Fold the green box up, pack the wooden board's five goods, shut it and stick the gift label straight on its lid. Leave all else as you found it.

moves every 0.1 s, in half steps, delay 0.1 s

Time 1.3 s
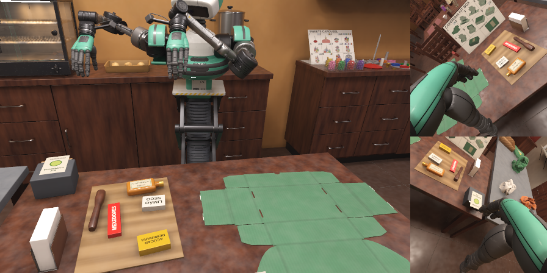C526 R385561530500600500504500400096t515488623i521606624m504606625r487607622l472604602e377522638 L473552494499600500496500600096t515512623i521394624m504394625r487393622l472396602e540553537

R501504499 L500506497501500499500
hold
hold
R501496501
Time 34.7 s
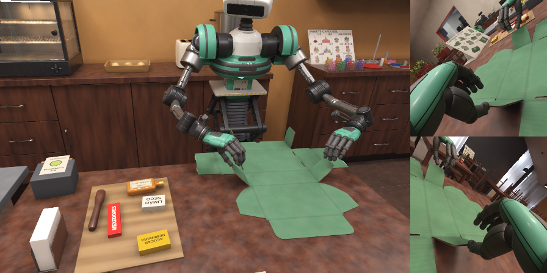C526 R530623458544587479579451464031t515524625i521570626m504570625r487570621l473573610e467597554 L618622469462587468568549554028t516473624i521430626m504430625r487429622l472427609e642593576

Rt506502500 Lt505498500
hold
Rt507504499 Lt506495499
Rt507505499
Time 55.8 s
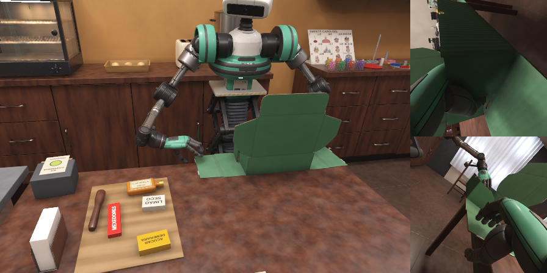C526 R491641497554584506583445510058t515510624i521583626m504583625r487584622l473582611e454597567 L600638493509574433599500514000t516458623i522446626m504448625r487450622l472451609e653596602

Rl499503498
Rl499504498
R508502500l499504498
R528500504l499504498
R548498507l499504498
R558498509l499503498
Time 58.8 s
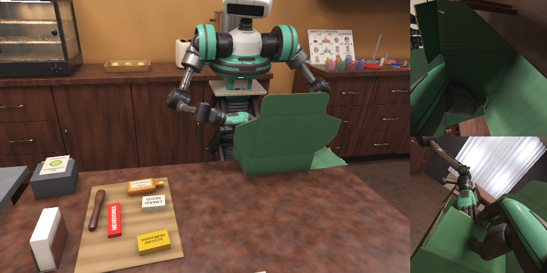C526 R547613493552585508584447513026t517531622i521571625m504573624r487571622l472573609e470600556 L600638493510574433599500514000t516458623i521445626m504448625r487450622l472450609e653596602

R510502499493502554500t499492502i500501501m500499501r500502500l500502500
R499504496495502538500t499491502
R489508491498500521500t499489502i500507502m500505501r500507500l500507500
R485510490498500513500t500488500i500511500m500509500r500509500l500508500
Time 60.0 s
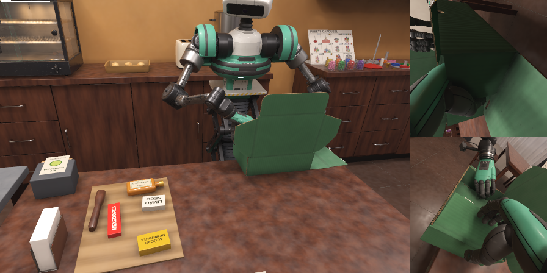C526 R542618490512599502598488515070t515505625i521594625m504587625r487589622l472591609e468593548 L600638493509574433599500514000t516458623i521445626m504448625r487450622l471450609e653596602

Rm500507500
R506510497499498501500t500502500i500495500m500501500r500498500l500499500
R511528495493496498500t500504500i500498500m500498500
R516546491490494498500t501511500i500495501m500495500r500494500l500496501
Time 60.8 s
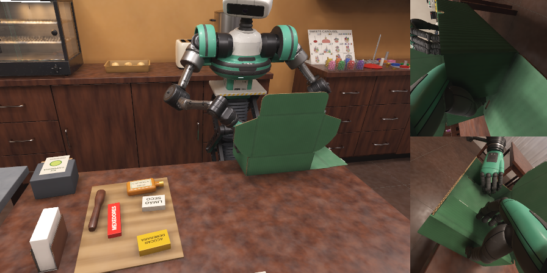C526 R544627489510599497598490519055t516516624i521585626m505585625r487586622l472588609e470594549 L600638493509574433599500514000t516458623i521446626m504448625r487450622l471451609e653596602

R493548496502500484500t502532490i499482497m500488498r500496500l500496500
R494544497505498482500t503530490i499483496m500488498r500492500l500492500
R497540497t503524492m500490499r500488500l500489500 L500518500t502470484l502500500
R500534497500500497500t502516496i500493499m500493500r500488500l500489500
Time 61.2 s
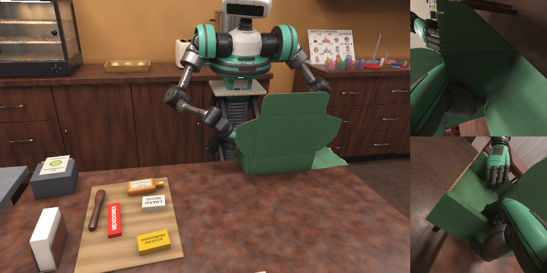C526 R541636487517598498597484520022t515533620i520567623m505571623r487580622l472581609e470597552 L601638493510574433599500514000t516458623i521446626m504448624r487451621l471451609e653596602

R501524499t500504501i500499501m500499501
R500514500t500506499i500498500m500500501
R496506498t501515495i500491498m500497499
R493502498t501517493i500491497l501498500
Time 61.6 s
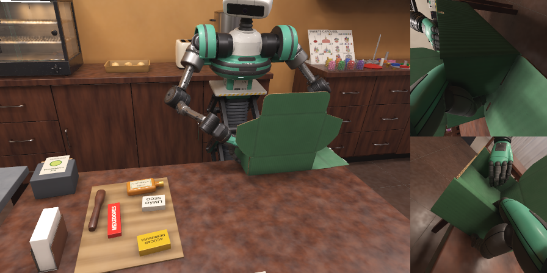C526 R540640487518598498596482520014t516537621i520565624m505566624r487568622l472571609e470597553 L601638493509574433599500514000t516458623i521446626m504448624r487451621l473451609e653596602

Rt502519492i500486496m500492498r500496500l501497500
Ri500486496m500492499r500495500
Rt502518493i500486496m500492499r500495500
Rt502519492m500494499r500496500l500497499 Lm500507497r500501500
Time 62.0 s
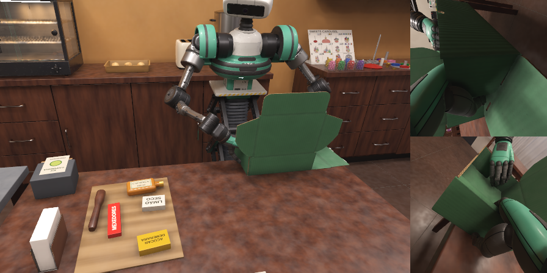C526 R540640487518598498596483521007t516540620i520561623m505562623r487565622l473569609e470597553 L601638493509574433599500514000t516458623i521446626m504448624r487451621l473451609e653596602

Rt502520492i500489497m500494499r500497500
Rt502521492i500489497m500493498r500497500
Rt502521491i499488496r500497500
Rt502522490i499487495m500491496r501494498
Ri499486495
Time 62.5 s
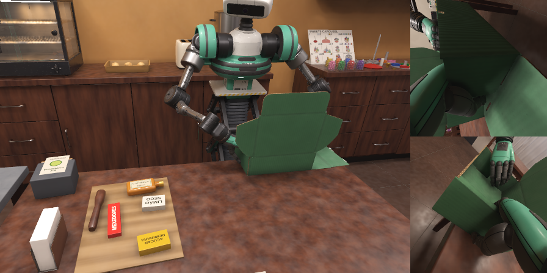C526 R539640487517598498596484521004t516541622i521560624m504560624r487561622l473567608e470597552 L601638493509574433599500514000t516458623i521446626m503449625r487451622l473451609e653596602

Rr501494498
Rl499499500 Lt501470485m501506497
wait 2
R497504494489502494500t502520491i500488496l500498500
R497504491476502489500t501516494i500491497m500492497
R498506489468502486500t500513495i500492497m500493497r500495498
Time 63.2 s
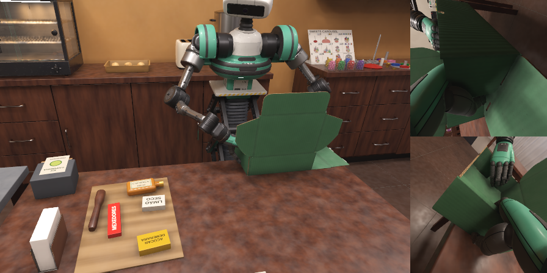C526 R539640487519598493596483522004t516541622i521559624m504560624r487560622l471566609e469597553 L601638493509574433599500514000t515458623i521445626m503448625r487451622l473451609e653596602

R498506486465500486500t499510497i500493498
R499508484465500486500t499509497i500494498m501493497l501500501
R499510484466502488500t497509497i499495499m501494497r501496498
R498520489476502492500i499497499l501499500
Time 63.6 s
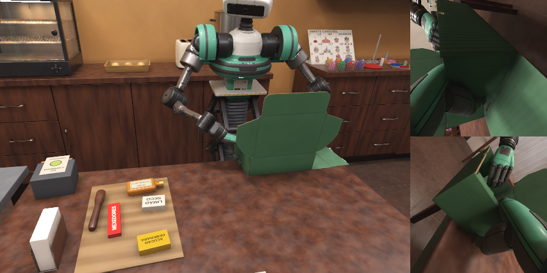C526 R540639484527592472594480526005t518539623i522559624m504559624r487559622l472566609e466600560 L601638493509574433599500514000t516458623i521445626m503448625r487451622l473451609e653596602

R496528493487500495500
R496530496t499513495i500495498m500497499r500497499
R496528496t499512495
R496514496 Lt500471484l499500500
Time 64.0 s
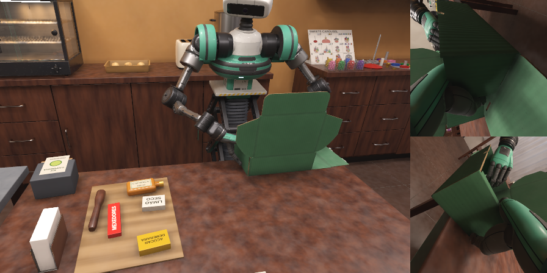C526 R540639484529590468594479527005t517539623i521559624m504559624r488560622l473564609e465601562 L601638493509574433599500514000t516458623i520445626m503448625r487451622l473451609e653596602

R496500496m500497499
R496496496
Rt499511496
hold
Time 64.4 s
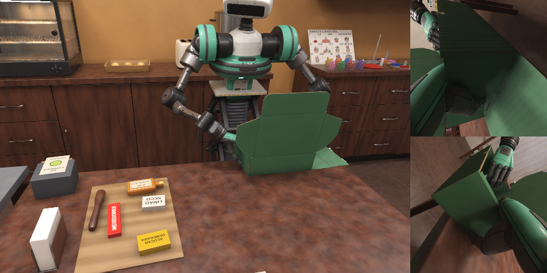C526 R540638484528590468594480527006t518539623i521559624m504559625r487560622l473564609e465601562 L601638493509574433599501514000t515458623i520445626m503448625r487451622l472451609e653596602

hold
Rt500520492i499491497m500494498r501496498 L500512503t499485493i500511496m501503498
Rt501527487i499487495m500492497r501495498l500499500 L500508503t500501500i500501500m500501500r500501500
Rt501527486m500492496 Li500499500m500499500r500499500l500499500
Rt501528486i499485494m500491496 L500508500t500501500i500498500m500498500r500498500l500498500
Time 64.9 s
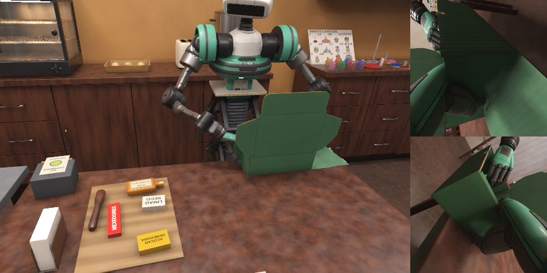C526 R540638483528590467594480527005t518539623i521559624m504559625r488560622l473564609e464601562 L601638493509574433599500514000t516459623i521445626m503448625r487451622l472451609e653596602

L500508500t500501500i500497500m500497500r500497500l500497500
Rl500499500 L498504504t500502500i500497500m500497500r500496500l500496500
R500500497m501491496 L496482525t499509500i500490499m500491500r500487500l500490500
L494454547t499517500i500487499m500488500r500482501l500482500
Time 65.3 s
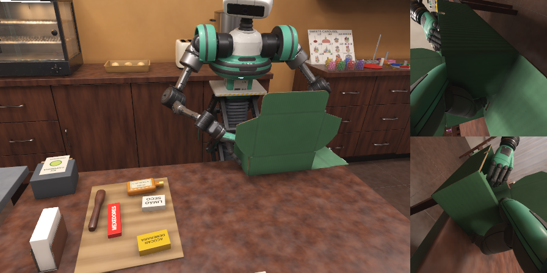C526 R540638483528590466594481527004t517540623i521558624m504559625r488560622l472563609e464601562 L601638493509574433599500514003t516462624i520443626m503445625r487448622l472448609e653596603

L493436559t499520500i501483499m500485500r500481500l500481500
L492434562t500513500i501490500m501487500r501488500
L492434562t500505500m501492500r501494499l500491500
L497434561503498503500t500499500i500501500m501497500r501499500l500496500
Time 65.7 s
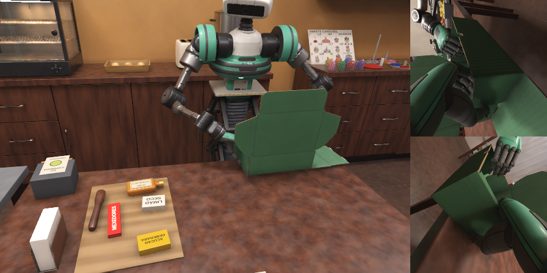C526 R540638483529589466594480528004t517540623i521558624m504559625r488560622l472563609e464601562 L599626504509573433599500513038t515481624i521426625m503429625r487428622l472428609e659591610

L513440554512496510500t500500501i500499500m500498500r500498500l500496500e536454535
L533448546522494520500t500502501i500497500m500497500r500497500l500496500e539444532
L554466531532492528500t500503500m500496500r500496500l500496500
L566480518537490534500m500498500
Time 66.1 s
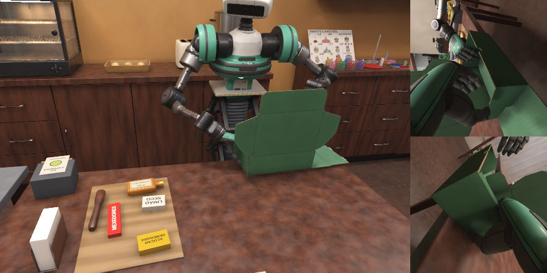C526 R540638483529589466594480528004t517540623i521558624m505559625r488560622l472563609e464601562 L601614516505579438599506516042t515482624i521425625m504425625r488425622l472422609e667582618

L573488508540488537500t500504500i500497500m500497500r500496500l500497500
L576492505541488538500t500503500
L578496507540490539500t500504500i500496500m500496500r500496500l500496500
L583502507537492539500m500498500r500498500l500498500
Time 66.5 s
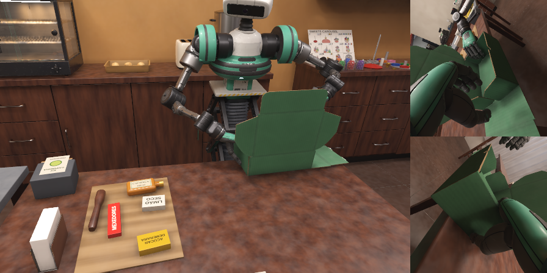C526 R540638483529589466594480528004t517539623i521558624m505559625r488560622l472563609e464601562 L614611520487591461593524527049t515485624i521421625m504421625r488420622l472418609e671573621

L596520511531502539500t501503500i500497500m500497500r500497500l500497500
L604538514523512539500i500498500
L599560514507520534500
L583578512498522527500t500501500
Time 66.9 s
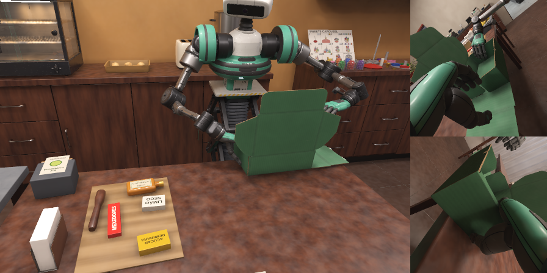C526 R540638483529589466594480528004t517539623i521558624m505559625r488560622l472563609e464601562 L629613523465591480585540534055t515488624i521418625m504418625r488417622l472415609e669578619

L552586509495516515500
L523586504498510507500
L506584503
L500578500
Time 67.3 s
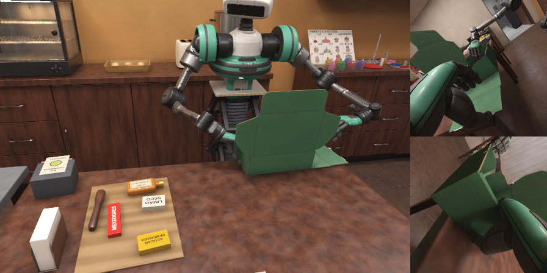C526 R540638483529589466594480528004t517539623i521558624m505559625r488560622l472563609e464601562 L643630525447584485580555523057t515489624i521418625m504417625r488417622l472415609e663587611

L500552500
hold
hold
hold
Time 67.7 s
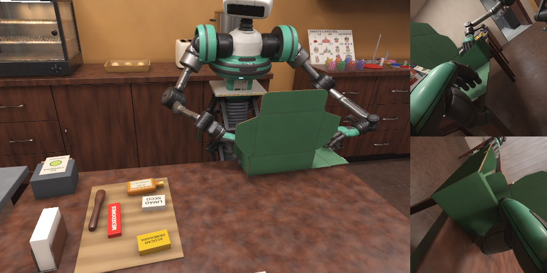C526 R540638483529589466594480528004t517539623i521558624m505559625r488560622l472563609e464601562 L643641525447584485581555522057t515489624i521418625m504417625r488417622l472415609e659591607

hold
Rt503528485l501499500
L500500503
L500498503
hold
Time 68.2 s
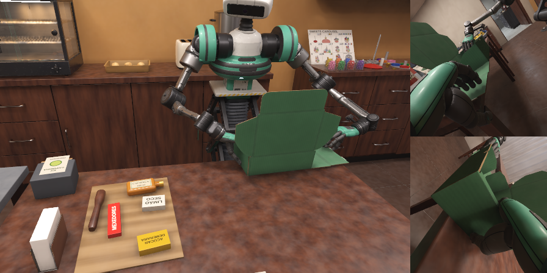C526 R540638483529589466594480528004t517540623i521558624m505559625r488560622l473563609e464601562 L643641526448584485581554523057t515489624i521418625m504417625r488417622l472415609e659591607

hold
hold
L475498494
L451498489e498504510
L437498485e495506510
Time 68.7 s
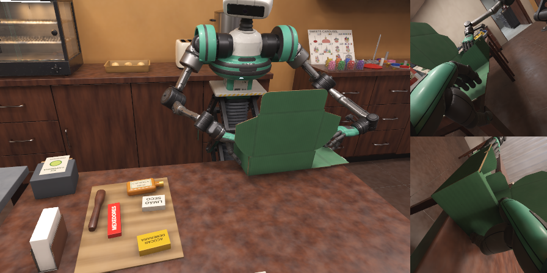C526 R540638483529589466594480528004t517540623i521558624m505559625r488560622l473563609e464601562 L642641525448584485581554523057t515489624i521418625m504417625r488417622l472415609e659591608

L441492487500498500500
L458468487
L476438487
L482412481
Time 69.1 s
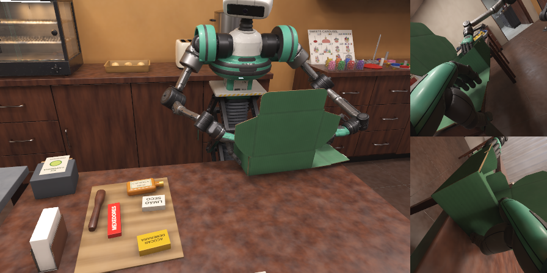C526 R540638483529589466594480528004t517540623i521558624m505559625r488560622l473563609e464601562 L631638522448584485581554523058t515490624i521418625m504417625r488417622l472415609e659592610

L475402477
Rt502528486m500490495r500496499l499499500 L461400473500500500500e516476488
L449406469500500497500t500498500
L436416467
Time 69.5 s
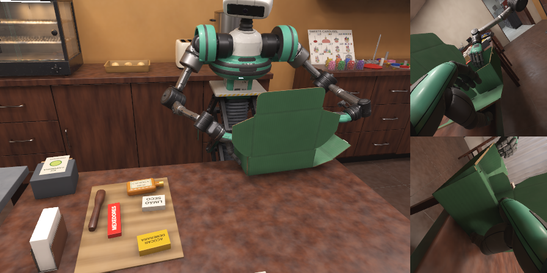C526 R540638483530589466594479528004t518540623i521558624m504558625r488559621l473562609e464601562 L625619518448584485581554523058t515490624i521418625m504417625r488417622l472415609e662588609

L426428465
L415442462t500498501
Rl500499500 L409456462t500497501
L411474463500500503500
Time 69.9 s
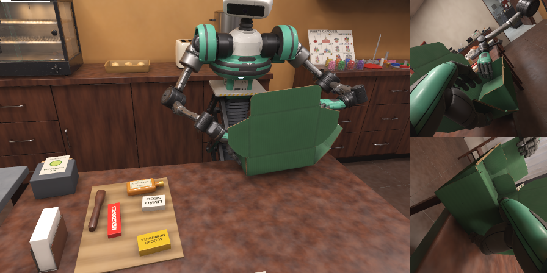C526 R540638483530589466594479528003t518540623i521558624m504557624r488557621l472562609e464601562 L611604511449585486582553523059t515491624i521418625m504417625r488417622l472415609e661587602

L420494465498500504500t500499500i500501500r500502500l500502500
L437516468497504508500t500495499i500503500m500501500r500506500l500506500
Rl500499500 L453532473495506510500t500493499i500504500m500502500r500506500e468520469
L468540478495504510500
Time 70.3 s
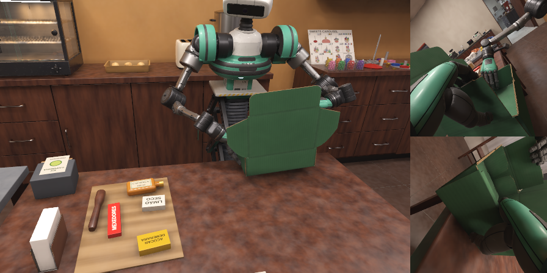C526 R540638483530589466594479528003t518540623i521558624m504557624r488557621l472561609e464601562 L596601504448584486581554523058t515490625i521418625m504417625r488417622l472416609e655591592

Rm500493497 L477544481498502510500t500488500i500503500m500502500r500502500l500499500
Rt501530485i499487495m500495498r500497499l501499500 L486536488t499484500l501500500
L499526496498500504500t499484500i500503500m500502500r500502500
L510520499t499487499i500505500m500504500l500499500
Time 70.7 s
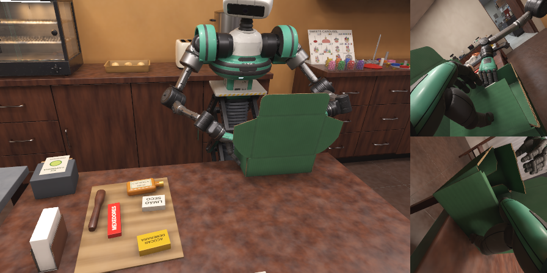C526 R539638483528590466594481527004t518538623i521557624m504556624r488557621l472560609e464601562 L590608500443581487579559520056t517492624i521422625m504420625r488423622l472419609e651593589

R500500500500500500500 L499496501500500500500t499489498i500507499m500506499r500502500l499500500
Lt499489498i500508499m500507499r500502499
L494492500t500490498i500507499m500507499r500502499
Rm501493496r501495498l499499500 Lt501491499i500506500m500505500r500502500
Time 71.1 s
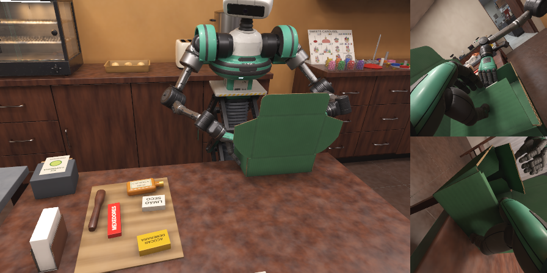C526 R539638483527590466595482527004t517538623i520557624m504557625r487557622l473560609e464601562 L590609499443581486579559520032t516474623i521430624m504426624r488425622l472419609e650594589

Lt501491499i500506499m500505500
Lt500492499i500506499m500505500r500501500
Lt500491498i499507499m500506500r500502500
Lt500492498i499506499m500506499r500502500
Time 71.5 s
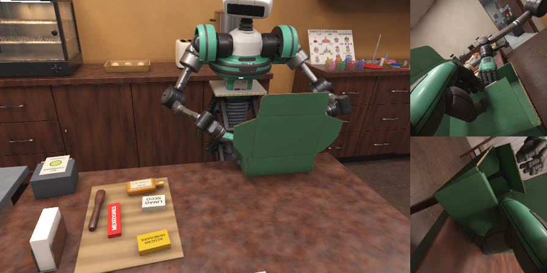C526 R539638483528590466594481527004t517538623i520557624m504557624r488557621l472560609e464601562 L590609499443581486578559520014t516464621i521437624m504432624r488427621l472420609e650594589

Rl500498500 Lt501492498i500506499m500506499r500502500
Lt501493498i500506499m500505499r500502500
Lt501493497i500506498m500504499r500503500l501501500
Lt498515505i500493503m500497502l500503500
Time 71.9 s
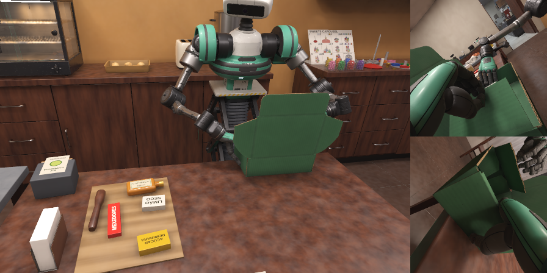C526 R539638483527590466594481527004t517538623i520557624m504557624r488557621l472559610e464601562 L590609499443581486578559520000t517455619i521444623m504440623r488429621l472420609e650594589

L503504500t498515505r500506500l500513500
R503500500497500494500 L510514499l500513500
R504500502497500491500m500493497l500497499 L513522499500500494500t499508502l500510500
L504518499505500476500t500507502
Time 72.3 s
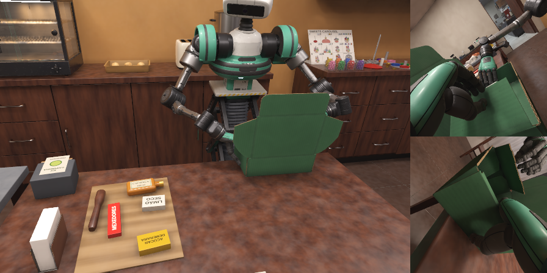C526 R539638483528590466594481527004t517538623i520557624m504557624r488557621l472559610e464601562 L591610499443581486578559520013t515465623i521437626m504437625r488435621l472430610e650594589

R504500502 L494508497510500455500
L490502495513500444500t499507502
L492502497513500447500t499510501i500497499m500497500r500497500l500497500
L503504497508500462500t499516500i500492499m500492500r500492500l500492500
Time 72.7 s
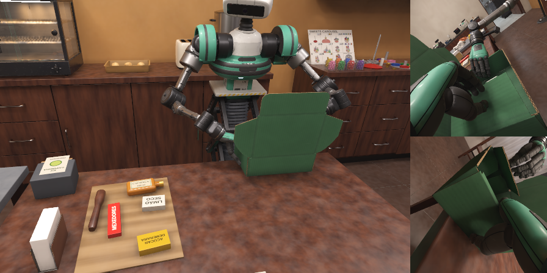C526 R540638483529589465594480527004t517538623i520557624m504557624r488557621l471559609e464601563 L591613499466594492591535522017t516468624i521437626m504437625r488436621l472434609e653588584

L513504499505500476500t500502500i500498500m500498500r500498500l500498500
L518508499503500486500t500502499i500494500m500495500r500495500l500495500
L518508499503500489500i500495500m500496500r500497500
L516512499502500493500t500506499i500488499m500490500r500490500l500491500
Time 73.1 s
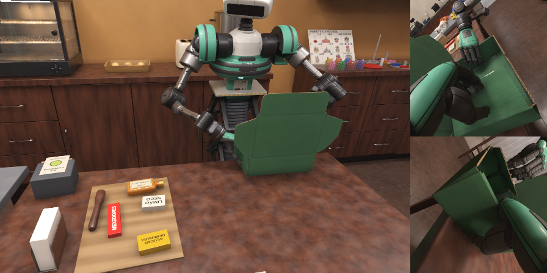C526 R540638483529589465594480527004t517538623i520557624m504557624r488557621l471559609e464601563 L594614499485599497596515524031t515478625i521431626m504432625r488431621l472429610e654584580

L513514499t500501500i500495500m500497500r500498500l500498500
L511516498t500505500i500492500m500494500r500494500l500494500
L510514499t500509500i500488500m500490500r500491500l500491500
L506510500t500515500i500482499m500482500r500486500l500485499
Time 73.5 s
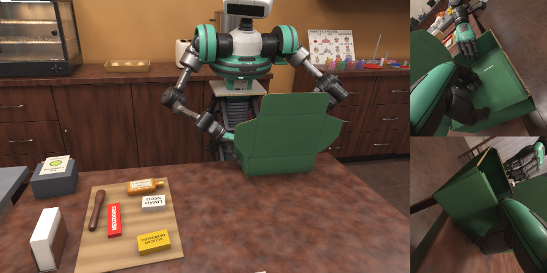C526 R540638483529589465594480527004t517538623i520557624m504557624r488557621l471559609e464601563 L597616499488599497596512524043t515481624i521421625m504425625r488425621l472423610e654584580

Lt500514500i500488500m500481500r500486500l500488498
Li500497500m500483499l500493498
Rt501531484i500488495m501494497 Lm500489499r500496500
L500506497499502499500t501500500i500505500m500496499r500501500l500501500
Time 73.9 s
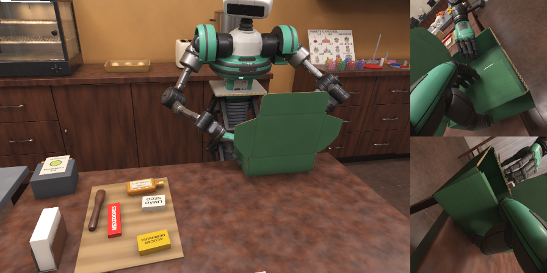C526 R540638483529589465594480527004t517538623i520557624m504557624r488557621l471559609e464601563 L598618499488599497596512524076t515496624i521406625m504405625r488409622l472407608e654584580

L502524487494508500500m500501500
L505542479490512498500t500495500i500505500m500503501r500503500l500503501
L505550482492510494500t500495500i500507500m500510501r500505500l500502500
L505548490497506491500t500494500i500508501m500513501r500505500l499503500
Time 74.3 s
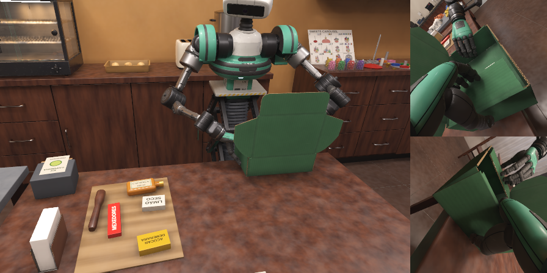C526 R540638483529589465594480527004t517538623i520557624m504557624r488557621l471559609e464601563 L598622496488599494597513519075t515496624i521409625m504402624r488410622l473411609e652585579

L507546496t500495500i499507500m500513500r500505500l499501499
L510546499500500503500t500495500i499501500m500512500r500505500l499502499
R501500501499498496500 L513544499498500513500t500495500m500505500r500505500l499504498
L514540500497500517500t500493500m500498500r500507500l499495498
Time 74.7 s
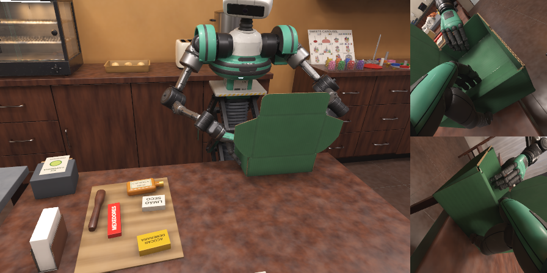C526 R540638483529589465594480527004t517538623i520557624m504557624r488557621l471559609e464601563 L599631495490599494598511516058t515489624i521416625m504417625r488416622l473417611e650587579

R500500500 L513536502t500499500i500502500m500500501r500505500
L511530503t500495500i500506501m500503500r500501500l500499500
L510516502t500495500i500507501m500505500r500501500l500501500
L510512502t500493499i500506500m500505499l500501500
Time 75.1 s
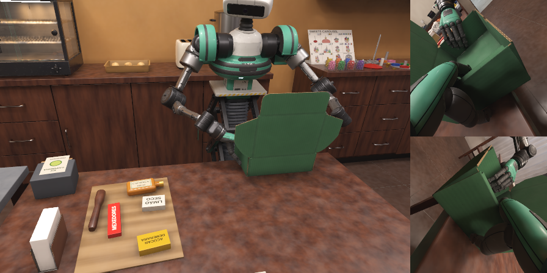C526 R540638483529589466594480528004t517538623i520557624m504557625r488557622l471559609e464601562 L602638495483598492597519516052t516484624i521416625m504418626r488420622l472413609e649590581

L510510502501500499500t500493499i500506499m500506499l500501500
Rl502497499 L510508502t500493499i500507499m500506499r500502500l500501500
Lt500493499i500507499m500506499
Lt501492499i500507499m500505499r500502500
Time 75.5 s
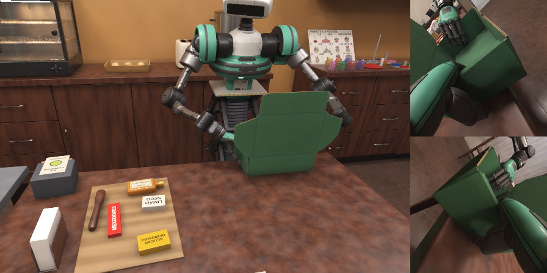C526 R540638483530589466594480528004t517538623i520557624m504557625r488557622l472559609e464601562 L604639495484598492597517516038t515476623i521423625m504423625r488421622l473416609e649590581

Lt501492499i500507499m500505500r500502500l500501500
Ri500488495l501498499 Lt501493499i500507499m500505500r500502500
Lt500493499i500507500m500506500r500502500
Lt500493498i500509499m500506499r500503499l500501500
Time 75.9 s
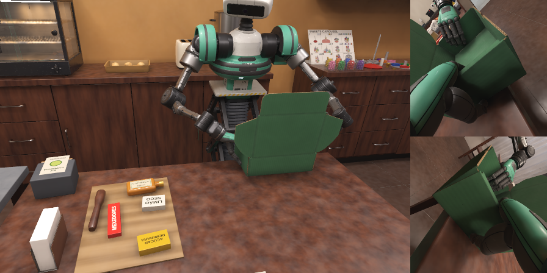C526 R540638483529589466594480528004t517538623i520557624m504557625r488557622l472560609e464601562 L604639495484598492597517516026t516468622i521427625m504427625r488423622l473417609e649590581

Lt500492498i500510499m500507499
Lt501490497i500510498m500507499r500503500
Ri499489495m500494497l500499500 Lt501488497i499510498m500507499r500502500l500501500
Lt501487495i499511497m500507498
